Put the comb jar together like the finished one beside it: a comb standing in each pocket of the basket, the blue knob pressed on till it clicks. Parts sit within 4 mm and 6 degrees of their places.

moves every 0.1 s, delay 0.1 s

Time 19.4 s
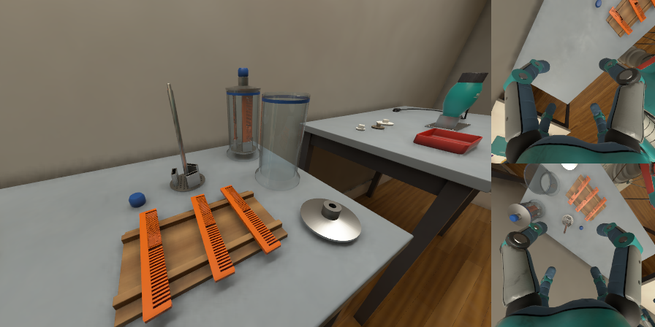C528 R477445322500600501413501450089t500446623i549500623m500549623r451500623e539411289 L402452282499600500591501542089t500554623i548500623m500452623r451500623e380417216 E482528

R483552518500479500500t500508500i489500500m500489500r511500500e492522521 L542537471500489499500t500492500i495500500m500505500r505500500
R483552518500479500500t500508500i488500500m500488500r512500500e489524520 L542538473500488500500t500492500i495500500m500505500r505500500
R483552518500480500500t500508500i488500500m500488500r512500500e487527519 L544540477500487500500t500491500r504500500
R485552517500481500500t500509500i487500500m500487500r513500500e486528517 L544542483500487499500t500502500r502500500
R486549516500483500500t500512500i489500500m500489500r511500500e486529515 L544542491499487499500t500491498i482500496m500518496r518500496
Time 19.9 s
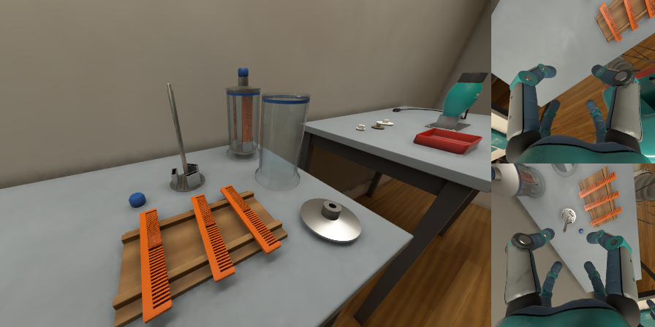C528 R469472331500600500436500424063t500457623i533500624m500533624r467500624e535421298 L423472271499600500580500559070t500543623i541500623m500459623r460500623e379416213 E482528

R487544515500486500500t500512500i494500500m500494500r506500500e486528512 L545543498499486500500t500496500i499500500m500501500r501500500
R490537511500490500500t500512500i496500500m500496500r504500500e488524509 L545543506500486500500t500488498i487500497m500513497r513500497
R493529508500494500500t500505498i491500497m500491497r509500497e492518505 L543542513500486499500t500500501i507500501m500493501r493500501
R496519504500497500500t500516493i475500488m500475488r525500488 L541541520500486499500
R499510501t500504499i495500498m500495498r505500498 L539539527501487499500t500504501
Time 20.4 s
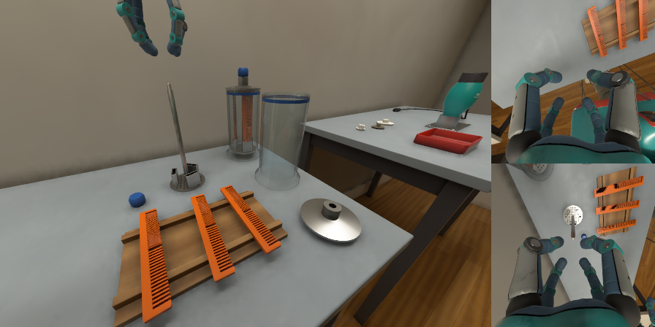C528 R463494337500600500453500412027t500476621i516500620m500516620r484500620e527436304 L449498275500600499561501579059t500538623i535500622m500465622r465500623e399410237 E482528

R501505499t500512496i487500493m500487493r513500493 L538538531501488500500
R500502499t500495504i514500506m500514506r486500506 L537538533500488500500
R500500499t500495503 L536538534500488499500e546521542
L535538533501489499500e544525537
L533536531501491500500
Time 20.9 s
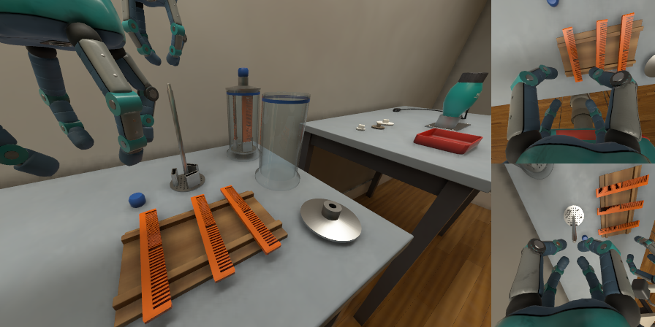C528 R463496337500600500453500412032t500477623i522500623m500522623r478500623e528437305 L469520293500600499542501591064t500539623i539500623m500462623r461500623e423420262 E482528

L530535528501493500500
Ri501500500m500501500r499500500 L524531522501495500500
L518526516501496500500
L510518508
L503511502
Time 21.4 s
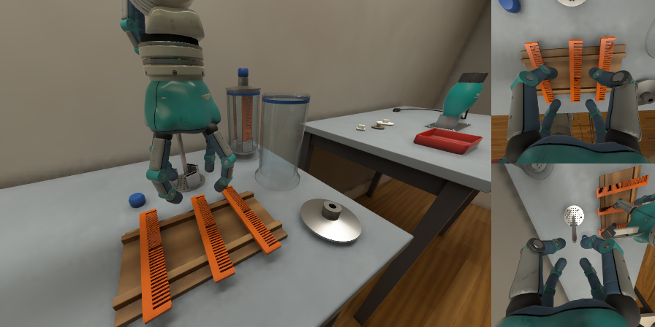C528 R463496337500600500452500412035t500476623i524500623m500524623r476500623e527437305 L481536304500600500533500594064t500539623i539500623m500461623r461500623e436435272 E482528

L500506500
L500503499
hold
hold
hold
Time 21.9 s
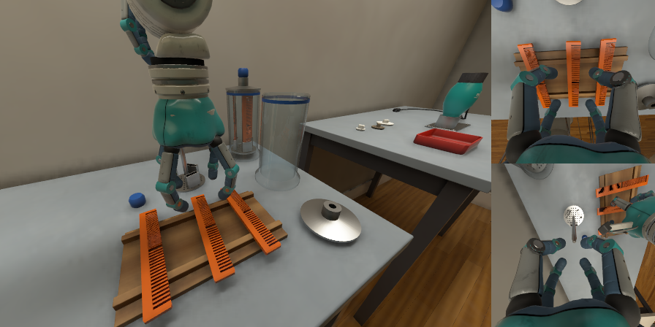C528 R463496337500600500452500412035t500476623i524500623m500524623r476500623e528437305 L481538304500600500533500594064t500539623i539500623m500461623r461500623e437436273 E482528

hold
hold
R501497498 L500497499
hold
hold
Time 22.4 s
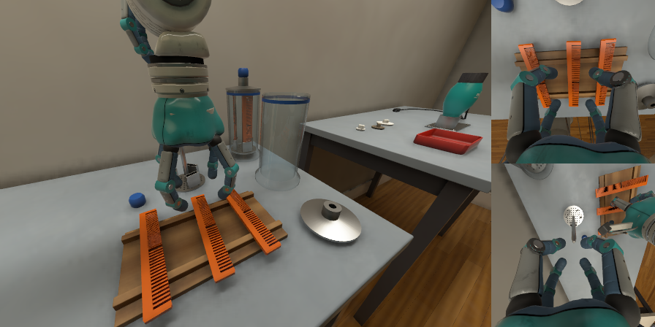C528 R463496337500600500452500412035t500476623i524500623m500524623r476500623e528437305 L481538304500600500533500594064t500539623i539500623m500461623r461500623e437436273 E482528

hold
R500502499t500504500i496500500m500496500r504500500 L501502497t500499500
R500506499t500509497i486500495m500486495r514500495 L502507496t500492498i489500498m500511498r511500498
R501510498t500503500i497500500m500497500r503500500 L503512494t500498500i498500500m500502500r502500500
R501513498t500510496i486500494m500486494r514500494 L504515493500499500500t500490498i486500497m500514497r515500497e504510504
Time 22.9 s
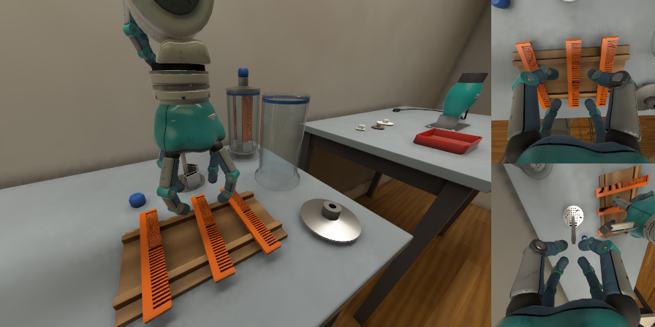C528 R463498337500600500453500412022t500482622i517500621m500517621r483500621e528437305 L481540303500600500533500594056t500535622i534500622m500466622r466500622e438436273 E482528

R501515499t500498502i504500502m500504502r496500502 L505516492t500502501i503500501m500497501r497500501e500514506
R501515499 L505516492i505500501m500495501e498517507
R500513499 L503515494e498515506
R501512498 L502514495e500513505
R500508498t500499500 L502510497e502509503
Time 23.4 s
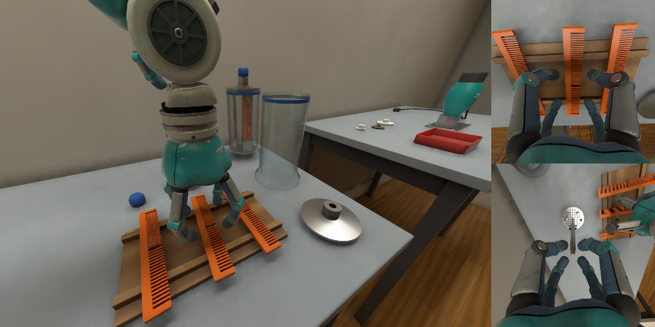C528 R463507337500600500453500412026t500480623i519500623m500519623r481500623e529440307 L483550300500600500533500594059t500536623i536500623m500464623r464500623e438445277 E482528

R500504499 L501506499e502504501
R500501499
hold
L500499499
hold
R500499499t500505500i496500500m500496500r504500500 Lt500495500i496500500m500504500r504500500
R500501499i495500500m500495500r505500500 L500499499t500488500i488500500m500512500r512500500
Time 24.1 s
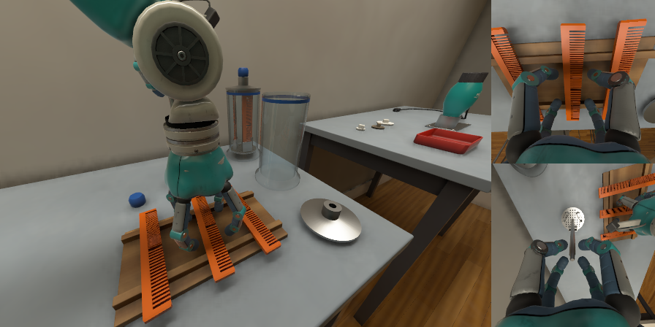C528 R463508337500600500453500412027t500480623i520500623m500520623r480500623e528441307 L483552299500600500533500595060t500536623i537500623m500463623r464500623e439446277 E482528

R500502500t500506500i495500500m500495500r505500500 L500500499t500488500r512500500
R500501500t500506500i495500500m500495500r505500500 Lt500489500i488500500m500512500r512500500
Rt500505500i495500500m500495500r505500500 Lt500494500i495500500m500505500r505500500
Rt500506500i495500500m500495500r505500500 Lt500496498i496500498m500504498r504500498
Rt500506500i494500500m500494500r506500500 Lt500490495i486500494m500514494r514500494
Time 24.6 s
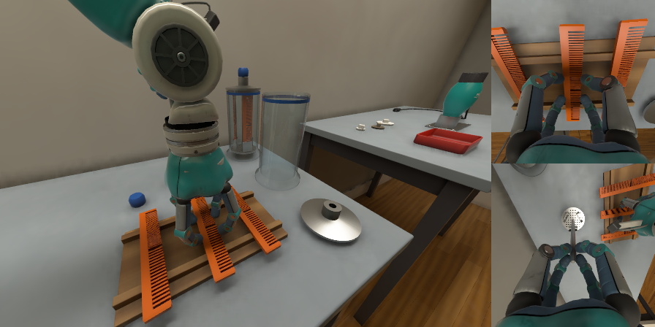C528 R463509337500600500453500412011t500489624i513500623m500513623r487500623e528441307 L483552299500600500533500594037t500524624i527500624m500474624r475500624e439446277 E482528

Rt500503500i494500500m500494500r506500500 Lt500484492i477500489m500522489r522500489
Rt500502499i497500499m500498499r502500499 Lt500483491i476500488m500524488r523500488
Rt500509495i490500494m500489494r511500494 Lt500485492i478500489m500522489r521500489
Rt500515491i481500487m500480487r519500487 Lt500486493i478500489r522500488
Rt500519487i476500482m500475482r525500482
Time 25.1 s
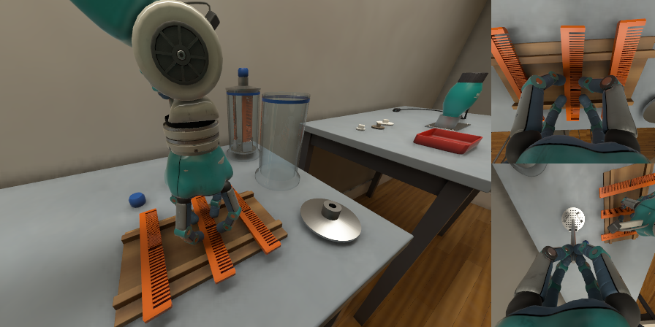C528 R463509337500600500453500412005t500492624i509500623m500510624r491500623e528442307 L483552300500600500533500595031t500520622i524500622m500476622r477500622e439446277 E482528

R500499499t500518488i477500483r524500483 L500499499
R500500499i477500484 L500494499500501499500
R500502499 L499487499500502498500
Rt500517489r523500484 L492480500502506494500
L484477501505512489500
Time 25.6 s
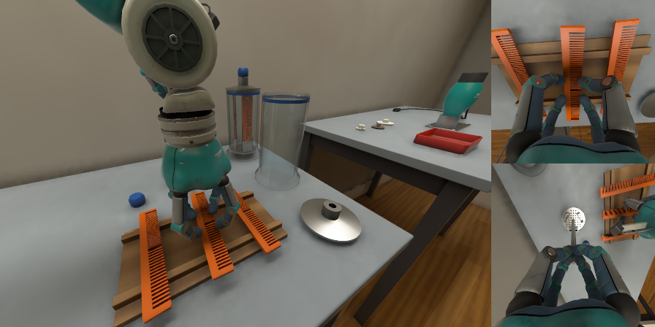C528 R463509337500600500452500412004t500493623i508500623m500510623r491500623e528442308 L483548299502600501535499594031t500520622i524500622m500476622r477500622e437444277 E482528

R500502499500499500500 L475481502507517485500
L470487502509520483500
R500501499500500500500 L468492502511521482500
L468495503513521481500
L471495504515521481500
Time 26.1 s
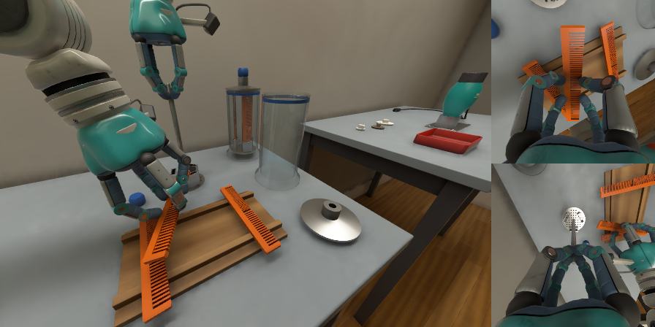C528 R463509337500600500453500412004t500493623i508500623m500510623r491500623e529442308 L467541301537592511562466571031t500520622i524500622m500476622r477500622e400445268 E482528

L473494506517520482500
L475493509519519483500
L475493511521518484500
L477492513522517484500
L480491515523516484500
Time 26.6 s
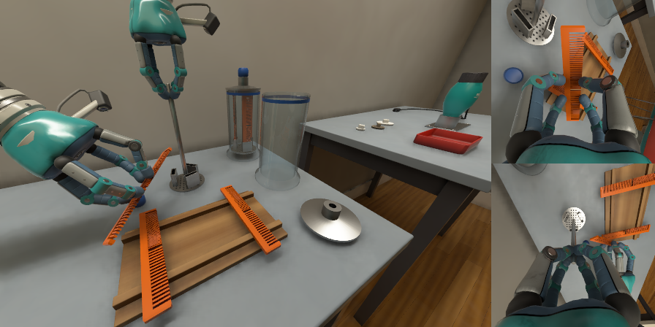C528 R463509337500600500453500412004t500493623i508500623m500510623r491500623e529442308 L455537307569569521563428529031t500520622i524500622m500476622r477500622e370472248 E482528

R501502499 L483489516524514485500
L484488518526513485500
L487487519527511485500
L488487520527509485500
L490485523528507486500
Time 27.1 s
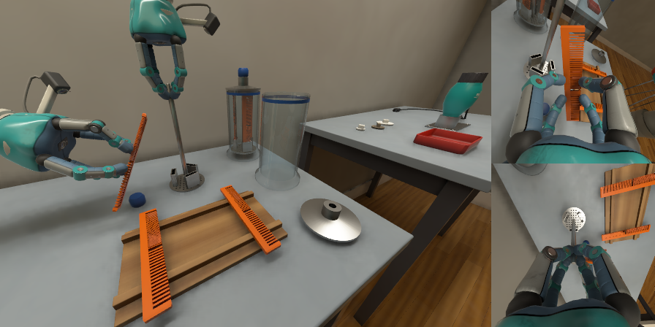C528 R463509337500600500453500412004t500493623i508500623m500510623r491500623e529442308 L447531317590535527541411479031t500520622i524500622m500476622r477500622e369501237 E482528

L492485525528505486500
L496487526527504487500
L502490526525502488500
L511494523521500490500
L518499517516499493500
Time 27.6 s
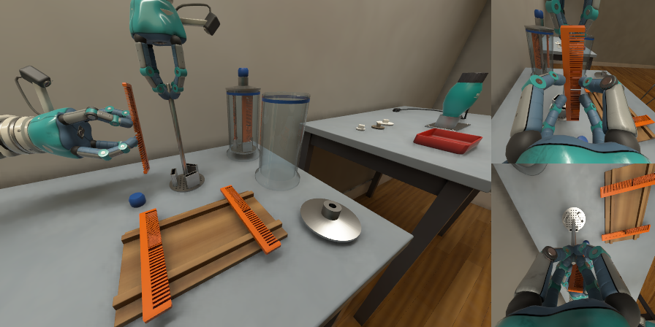C528 R463509337500600500453500412004t500493623i508500623m500510623r491500623e529442308 L447525330596499529518424437031t500520622i524500622m500476622r477500622e384519243 E482528

L516501510509500496500
L511501505504500498500
L507500502
L504500500
L502500500
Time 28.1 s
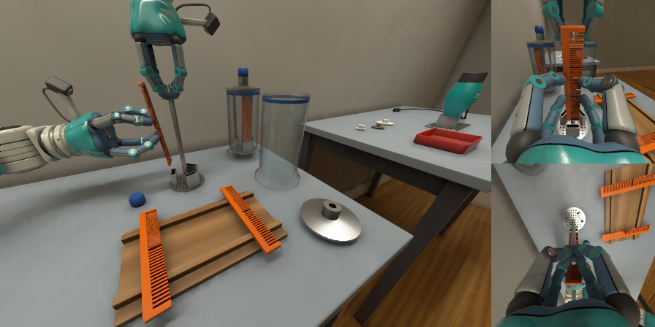C528 R463509337500600500453500412004t500493623i508500623m500510623r491500623e529442308 L452525334595492529515429431031t500520622i524500622m500476622r477500622e390522247 E482528

L502499500
hold
hold
Rt500516490i478501485r523501484
hold
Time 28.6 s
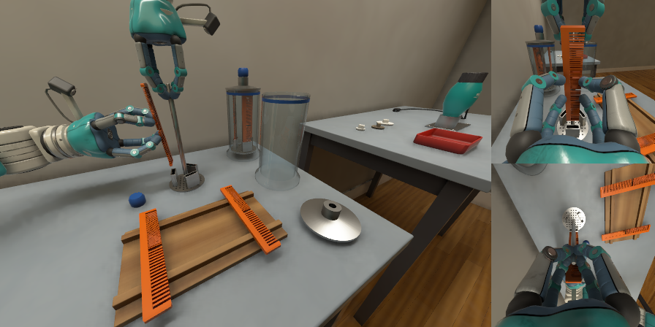C528 R463509337500600500453500412004t500493623i508500623m500510623r491500623e529442308 L453526334595492529515429431031t500520622i524500622m500476622r477500622e390522247 E482528

L500500499500500501500
L502504499500500503500
L504508500500500505500
L504507501499500505500
L503504501499500504500
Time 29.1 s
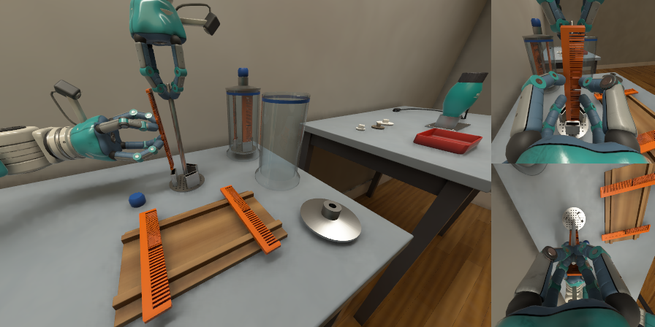C528 R463509337500600500453500412004t500493623i508500623m500510623r491500623e529442308 L454529334596498529520430431031t500520622i524500622m500476622r477500622e390521247 E482528

L502502500499500503500
L502502500e498496501
L501503499500500501500
L500504499
L500504499
